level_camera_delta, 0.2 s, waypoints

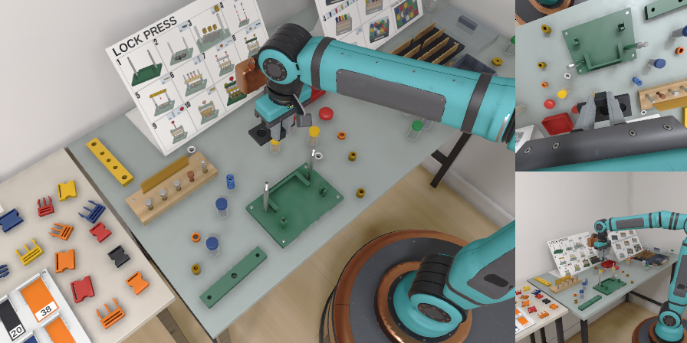R 51 769 592, 0 100 1, -79 0 -61, 21. Camera 949, 0 84 54, 100 0 0

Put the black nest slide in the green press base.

R536482437499499500479
